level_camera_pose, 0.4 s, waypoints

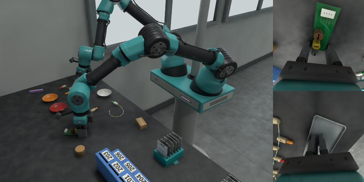R -347 672 1284, -22 97 8, 33 -1 94, 9. L -241 679 795, -1 100 0, 1 0 100, 48. Camera 693, 0 51 86, 100 0 0
R413668571478597508533499594009 L440670449499600500501500600048

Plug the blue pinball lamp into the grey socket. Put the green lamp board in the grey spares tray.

R413668571478597508533499594006 L421670449499600500501500600047
